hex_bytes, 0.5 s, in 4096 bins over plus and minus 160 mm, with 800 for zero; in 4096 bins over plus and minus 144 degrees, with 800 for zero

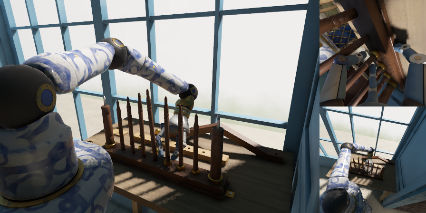R 14 409 636, -34 68 -65, 92 38 -9, 59, tips 0 -25 147, 55 31 147, -20 12 146. Base. Camera 473, -1 34 94, 100 4 0

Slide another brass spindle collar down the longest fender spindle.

7FE80877E80080080096E800800800800800800800800800800800800
